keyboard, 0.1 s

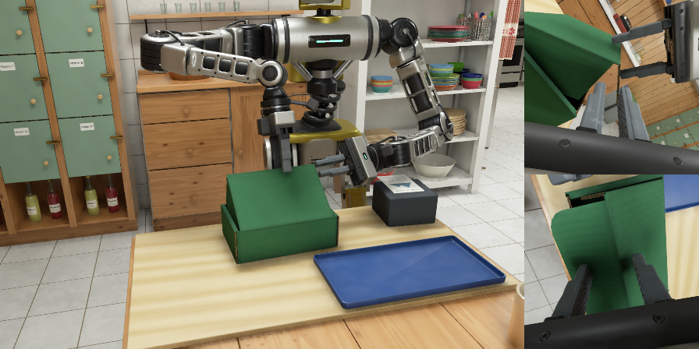R 37 354 978, 8 96 -28, 27 -29 -92, 48. L 132 374 1014, -95 5 -31, -26 -71 65, 16. Base. Camera 1302, -1 36 93, 100 3 0

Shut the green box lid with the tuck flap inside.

R> x1 L> d5 r2 s10 i3 q2 l2
